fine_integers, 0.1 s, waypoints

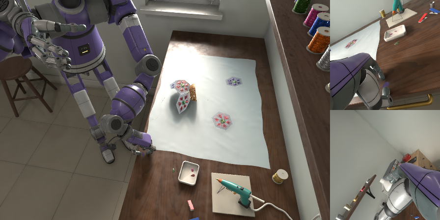R 474 -100 1309, 62 78 -10, 78 -62 2, 96, tips 15 -12 123, 21 106 124, 4 106 125, -13 107 122. L 537 -2 746, 9 -6 -99, -49 -87 1, 10, tips 18 -29 107, 18 -64 108, 7 -44 74, -10 -40 66. Camera 956 -173 1590, -52 36 -78, 57 82 -1
47435,-9964,130872,-17819,-8790,-16280,9600,1495,-1206,12305,2111,10569,12423,395,10636,12531,-1254,10672,12161,53689,-236,74588,30040,-7901,1508,968,1769,-2948,10663,1779,-6444,10773,660,-4388,7363,-994,-4025,6610

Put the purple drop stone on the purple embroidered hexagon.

47455,-9927,130863,-17809,-8768,-16295,9600,1492,-1200,12307,2112,10562,12425,393,10631,12533,-1256,10665,12164,53738,-482,74393,30097,-8044,1617,967,1775,-2952,10647,1753,-6488,10750,659,-4393,7379,-997,-4025,6621
